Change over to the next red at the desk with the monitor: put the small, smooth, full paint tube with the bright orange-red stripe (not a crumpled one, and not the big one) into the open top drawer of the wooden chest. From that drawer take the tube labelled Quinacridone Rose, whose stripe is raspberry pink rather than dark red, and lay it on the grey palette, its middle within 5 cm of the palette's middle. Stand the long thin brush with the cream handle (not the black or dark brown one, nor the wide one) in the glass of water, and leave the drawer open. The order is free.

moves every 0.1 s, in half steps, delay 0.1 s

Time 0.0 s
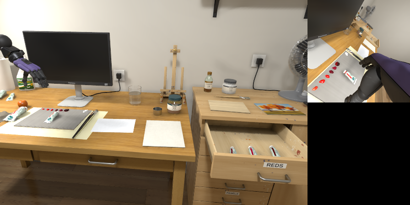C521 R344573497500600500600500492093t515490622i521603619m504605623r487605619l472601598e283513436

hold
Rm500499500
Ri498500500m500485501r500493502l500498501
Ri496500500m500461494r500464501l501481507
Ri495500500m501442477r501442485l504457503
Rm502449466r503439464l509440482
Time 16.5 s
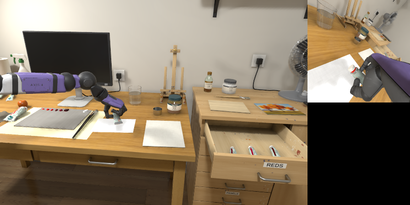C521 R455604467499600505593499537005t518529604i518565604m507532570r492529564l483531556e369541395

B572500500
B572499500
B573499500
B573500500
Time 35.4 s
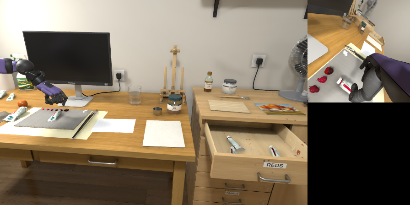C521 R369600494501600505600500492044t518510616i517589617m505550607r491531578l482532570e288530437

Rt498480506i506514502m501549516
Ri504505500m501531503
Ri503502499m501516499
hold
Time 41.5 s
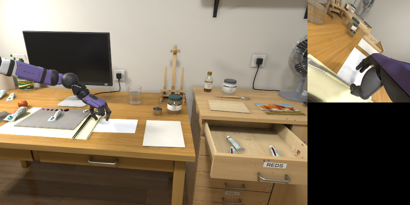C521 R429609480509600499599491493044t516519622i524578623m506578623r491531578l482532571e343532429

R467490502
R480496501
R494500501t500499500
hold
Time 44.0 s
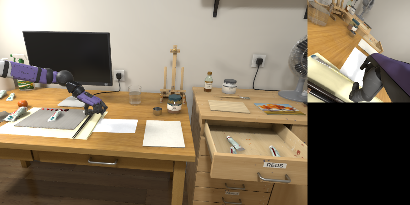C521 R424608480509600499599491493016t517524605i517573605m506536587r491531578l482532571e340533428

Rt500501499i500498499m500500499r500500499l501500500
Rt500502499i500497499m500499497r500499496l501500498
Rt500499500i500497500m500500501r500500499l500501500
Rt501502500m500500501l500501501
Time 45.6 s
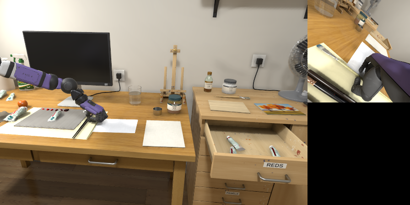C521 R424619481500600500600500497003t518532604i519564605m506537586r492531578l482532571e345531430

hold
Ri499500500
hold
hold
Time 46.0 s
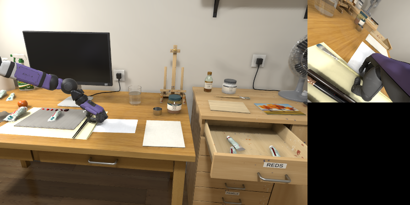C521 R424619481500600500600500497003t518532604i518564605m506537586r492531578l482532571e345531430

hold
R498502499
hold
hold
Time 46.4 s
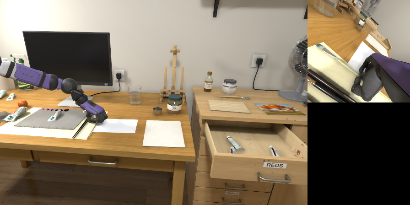C521 R424619480500600500600500497003t518532604i518564604m506537586r492531578l482532571e345531430

Rt500499500
hold
hold
R498504499
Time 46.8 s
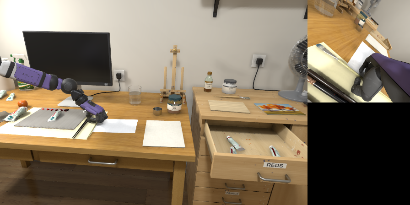C521 R424620480500600500600500497003t518532604i518564604m506537586r492531578l482532571e345531430

R498506499
Ri500501501
R498506499i499501501
hold
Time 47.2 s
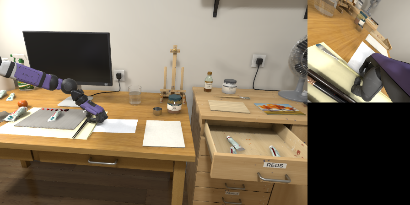C521 R424620481501600500600499497003t518531604i518564604m506537586r492531578l482532571e345531430

Ri499501502
hold
R498506499499500502500
Ri499502502
Rt499501500i499501501
Rt500505500i501496500
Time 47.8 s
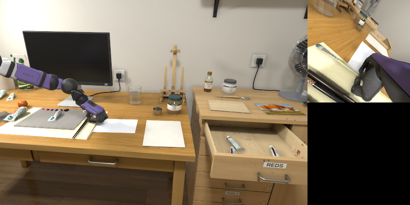C521 R424620480500600500600500497003t518531604i518563604m506537586r492531578l482532571e345531430

hold
Rt500505500
Rt500501500i499500500
Rt500500499i500498499m500499499r500500498l501500499
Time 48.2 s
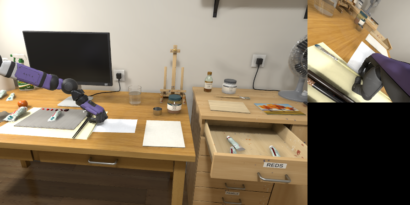C521 R425620480500600500600500497000t517536604i519560604m506537586r492531578l482532571e345531430

Rt501502498i501496498m500498496r500499496l502499496
Ri501496499m500498496
Ri500496499m500498496r500499496l502499496
R497502501t500502500i500497500m500498496r500499496l501499496
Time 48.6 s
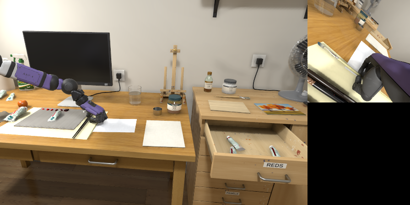C521 R424620480500600500600500497000t518537602i520558602m506535583r492530575l483531567e345531430

Rt500503500m500499496r500499496l501499496
R497498501m500499496r500499496l501500497
R497490501t500503499i500497499m500499496r500499496l501500498
R500484500t500503499i501496499m500499496r500499496l501501498
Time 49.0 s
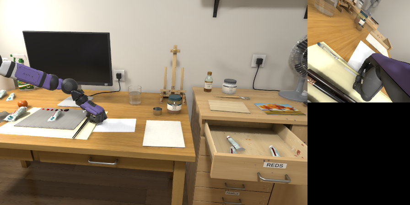C521 R424620480500600500600500497000t518538603i519556603m507533578r492529571l483530562e345531430

R502480501t500503499m500499496r500499496
R501472496498500499500m500500497l500501499
R501456491497496498500t500504498i500497498m500500498r500500497l500500499
R500448474493490496500
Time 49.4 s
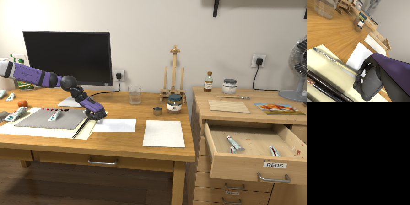C521 R424614480500600499600500498000t518539604i520555603m507532574r492528568l483531560e342533427

R500448452486484493500i500496498
R500458445484482492500r500501498
R501468455486484493500
R500482471491490496500
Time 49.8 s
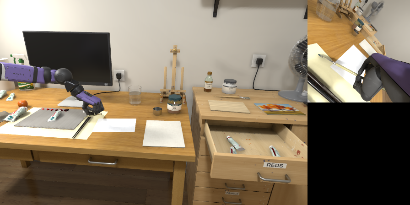C521 R424603470506599490599495510000t518539604i519554603m507532573r492529567l483531559e337537418

R499492490
R501498498498498499500
hold
hold
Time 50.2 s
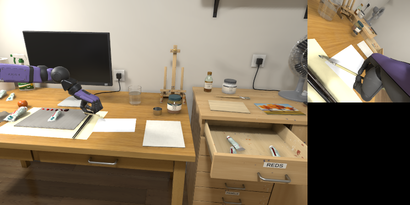C521 R424602468508599488599494514000t517538604i519554603m507532573r492529566l483531559e336537417

R497484493500498500500
R495460482499494497500
R491440470498490496500
R490426465496486495500
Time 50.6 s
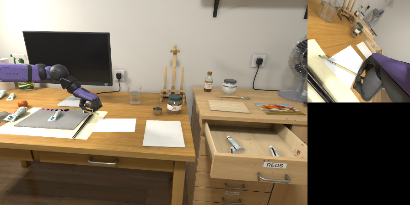C521 R424597466509599487598493516000t517538604i519554603m507532573r492529566l483531559e334538415

R491428466496486495500
R493444471496490495500
R497466483497494498500
hold
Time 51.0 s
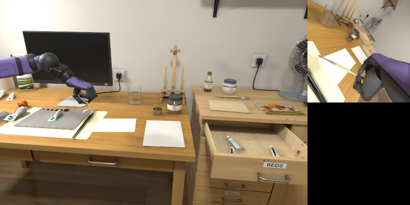C521 R422582458515598486596489526000t517538604i519554603m507532573r492529566l483531559e329540408

hold
Rt501505497i501497499r499500498
hold
hold
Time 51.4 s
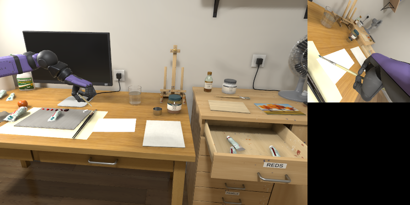C521 R422581458514598486596490526000t518539604i520555603m507532573r492529566l483531559e330540409

hold
R500498500
hold
hold
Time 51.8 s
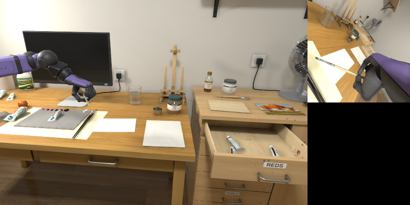C521 R422581458514598485596490526000t518539604i520555604m507532573r492529566l483531558e330540409

hold
B501500503
B506500510
R502500501 B514500520
B521500530
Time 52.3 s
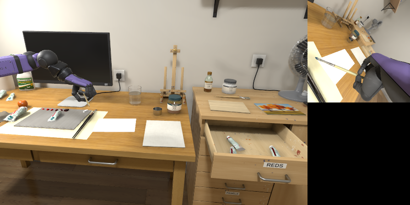C521 R422581460515598486595490528000t518539604i520555604m507532573r492529566l483531558e332540409

B528499539
B535498548
B541497555
B546494562
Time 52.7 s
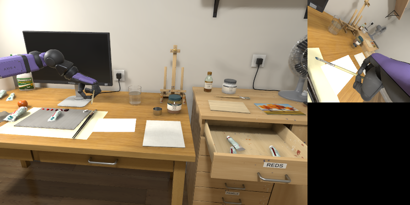C521 R427581471517598488591490540000t518539604i520555604m507532573r492529566l483531558e345540409

B550491568
B554489573
B556485576
B557480579
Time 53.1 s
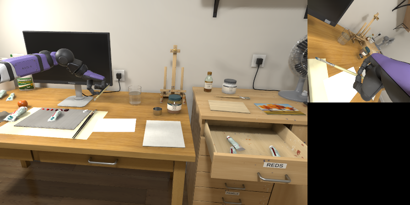C521 R431581486519598491582490556000t518539604i520555604m507532573r492529566l483531558e359540409

B557477580
B555474579
B551471577
B547469574
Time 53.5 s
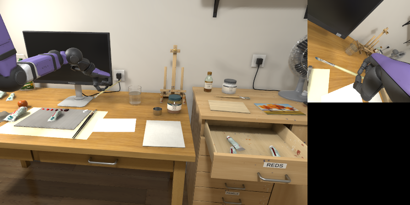C521 R433581499520598496566490574000t518539604i520555604m507532573r492529566l483531558e382540408

B543469570
B538470565
B532471559
R498500499t500504498i500496497 B526473552
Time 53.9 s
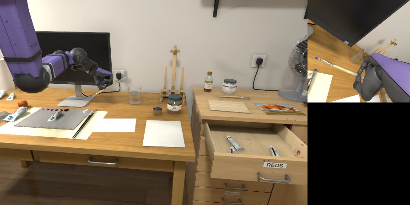C521 R432581507521598500547490588000t518539604i520555604m507532573r492529566l483531558e406540405

B521477543
B516482534
B510487525
B506492515
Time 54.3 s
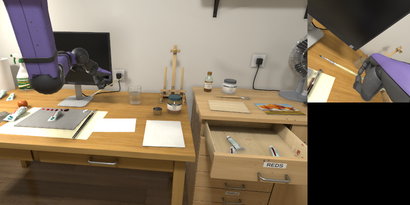C521 R430581508520598503535490593000t518538604i519554603m507532573r492529566l483531558e415540404

B502497506
hold
hold
hold
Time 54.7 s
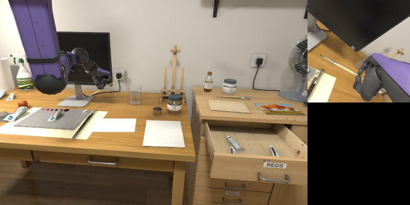C521 R428581507520598503534490594000t518538604i520554603m507532573r492529566l483531558e416540404

hold
hold
R503498502500498500500
R514492512501490496500
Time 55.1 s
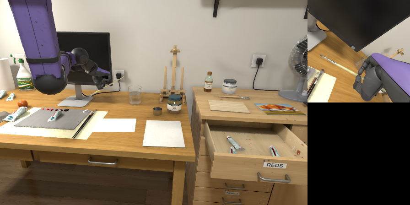C521 R429581507520598503534490594000t518538604i520554603m507532573r492529566l483531558e416540404

R530482524500480493500t501506496i501498498
R543476533501472491500
R550472537503468488500
R551470538503466488500
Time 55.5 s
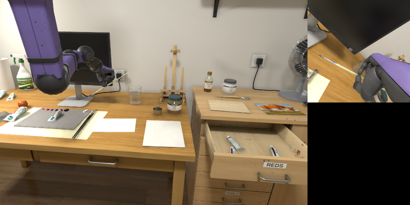C521 R436577513525597507517488598000t518539604i520555603m507532573r492529566l483531558e419540404

R551468543503466488500
R554468545504466486500
R554470545505466484500
R558470547507468483500
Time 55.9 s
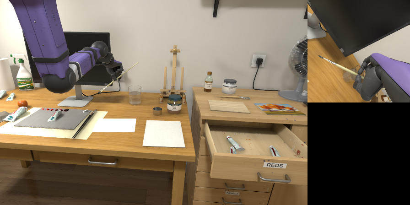C521 R446571522531594515494486599000t518539604i520555603m507532573r492529566l483531558e422539407

R561468549507470483500
R563466553509470482500
R563466558510470481500
R563468561511474479500
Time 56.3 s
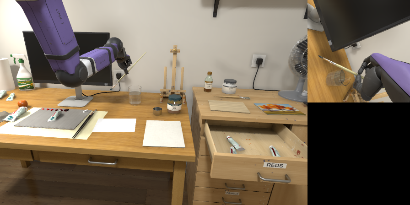C521 R459564534539588528469484594000t518539604i520555603m507532573r492529566l483531558e430536416

R567468565514476478500
R567470565517480478500
R564470566517484478500
R550476555515488481500
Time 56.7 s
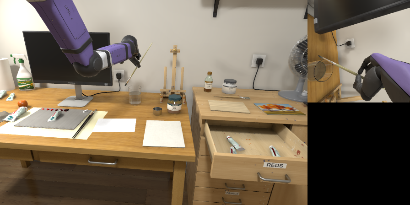C521 R476556550547575546448481583000t518539604i520555603m507532573r492529566l483531558e442528430

R540482541514492485500
R520492520507496493500
hold
R500500500i500497499
